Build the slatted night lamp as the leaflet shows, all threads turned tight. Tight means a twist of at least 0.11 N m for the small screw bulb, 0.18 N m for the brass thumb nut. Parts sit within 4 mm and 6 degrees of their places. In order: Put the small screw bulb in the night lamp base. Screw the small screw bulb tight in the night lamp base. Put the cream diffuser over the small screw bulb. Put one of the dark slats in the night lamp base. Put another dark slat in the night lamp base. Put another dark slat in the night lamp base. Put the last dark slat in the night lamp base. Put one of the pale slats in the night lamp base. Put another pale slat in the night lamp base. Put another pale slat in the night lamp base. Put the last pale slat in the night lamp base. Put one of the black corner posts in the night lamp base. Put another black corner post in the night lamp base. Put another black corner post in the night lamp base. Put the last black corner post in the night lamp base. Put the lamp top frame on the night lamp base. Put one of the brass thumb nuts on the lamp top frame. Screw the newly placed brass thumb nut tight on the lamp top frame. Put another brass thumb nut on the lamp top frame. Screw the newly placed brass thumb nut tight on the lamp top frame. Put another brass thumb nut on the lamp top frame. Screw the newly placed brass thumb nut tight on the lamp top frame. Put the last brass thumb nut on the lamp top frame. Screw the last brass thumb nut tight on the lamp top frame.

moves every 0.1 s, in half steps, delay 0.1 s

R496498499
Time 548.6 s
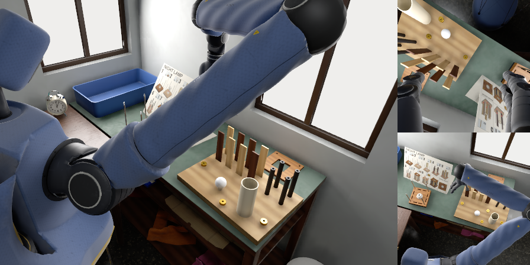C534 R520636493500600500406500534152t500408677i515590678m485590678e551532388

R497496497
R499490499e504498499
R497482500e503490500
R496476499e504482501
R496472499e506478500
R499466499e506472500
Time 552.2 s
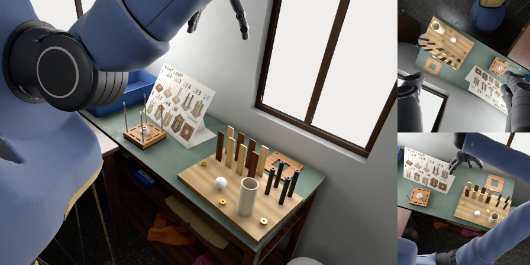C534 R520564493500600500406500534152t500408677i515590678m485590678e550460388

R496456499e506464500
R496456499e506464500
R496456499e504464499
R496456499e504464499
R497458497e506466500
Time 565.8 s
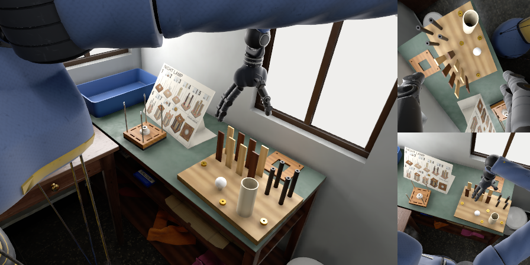C534 R548630471500600500402500478152t500408677i515590678m485590678e584511376

hold
hold
E502501
E515507
E532516
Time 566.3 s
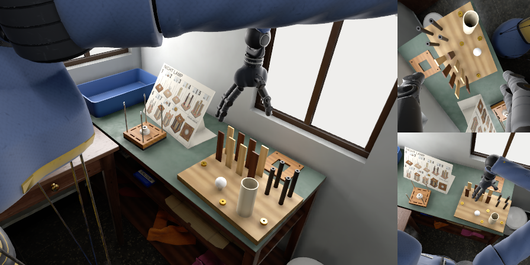C534 R548630471500600500402500479152t500408677i515590678m485590678e584511375

E540520
E531515
hold
hold
hold
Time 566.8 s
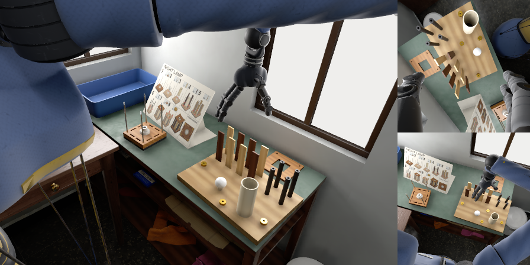C534 R548630471500600500402500478152t500408677i515590678m485590678e584511376

hold
hold
hold
R490506494500480500500t500504500i500496500m500496500
R482516487500458500500t500512500i500488500m500488500
R477526480500442500500t500512500i500489500m500489500
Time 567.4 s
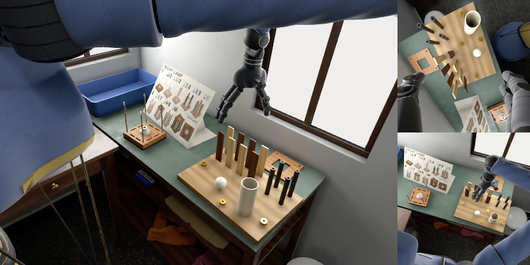C534 R547631470500600500405500468152t500411677i515587679m485587679e584511376

R474532478501430498500t500510499i500490499m500490499e501510496
R474534475501422498500t500507499i500490499m500490499e502510491
R471532475500420500500t500506500i500489500m500489500e503514490
R472534474500422500500t500506500i500488500m500488500e503514490
R474536475500424500500t500507500i500488500m500488500e502514494
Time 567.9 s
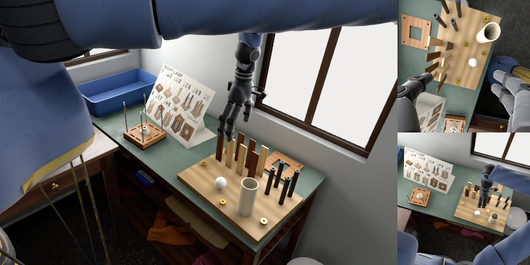C534 R540642463500600500453500411116t500428677i515566678m485566678e584514375

R474536478500422500500t500507500i500488500m500488500e501516498
R477538480500422500500t500508500i500488500m500488500e503516497
R479536485502424501500t500508500i500488500m500488500e502520494
R482538484502430501500t500509500i500488500m500488500e500522500
R482546484501454498500t500509500i500488500m500488500e502524501
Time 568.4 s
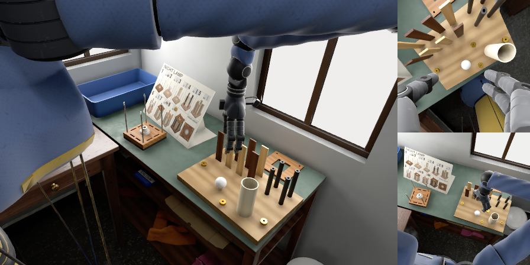C534 R535652459500600500517500401088t500438677i515549678m485549678e584517376

R485552487501480498500t500510500i500495500m500495500
R488560490t500510500i500495500m500495500
R491562492t500512500
R495564496t500501500i500498500m500498500
R496562499t500508499i500492499m500492499e501534508
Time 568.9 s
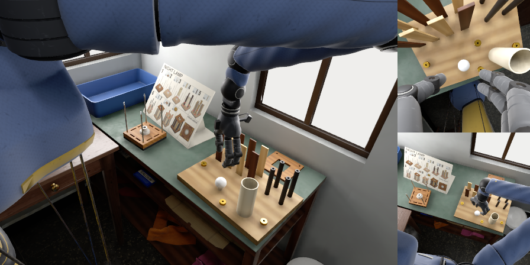C534 R532668456500600500532499405063t500454677i515540678m485540678e584526380

R497562500t500501500i500499500m500499500e498534511
R497562500t500509499i500495499m500495499e498540509
R498554499t500502500i500503500m500503500e496536507
R496540499e498524506
R496522499
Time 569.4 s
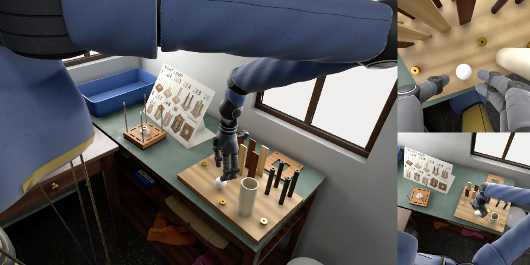C534 R533685456500600499532499405054t500460676i515537677m485537677e583535384

hold
hold
hold
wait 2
R498498499
R500498497
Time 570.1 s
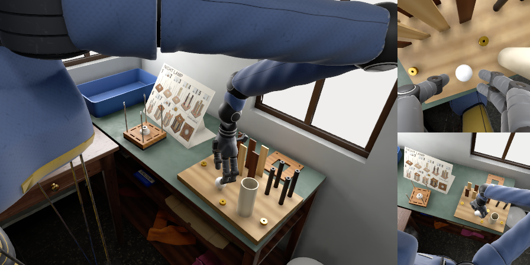C534 R532687456500600500532500405057t500459676i515539678m485539678e583537385

hold
hold
R497496500
hold
R496504502e500514494
R495520503e499540486
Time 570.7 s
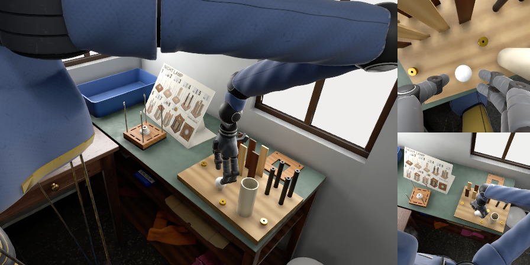C534 R533687456500600500532500405057t500459676i515539678m485539678e583537385

R495532503e498548487
R496536502e497536497
R497532500e496522505
R497528500
R497518500
